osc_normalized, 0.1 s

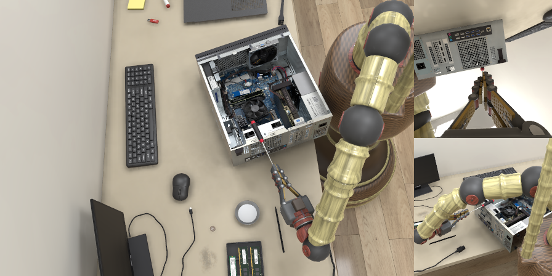R 307 450 181, 56 -83 -5, 82 55 15, 0. Camera 274 943 1541, 19 -38 -90, -97 -21 -12

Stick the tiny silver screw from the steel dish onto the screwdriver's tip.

[-0.007, 0.016, 0.001, 0.000, 0.000, 0.000, 1.00]
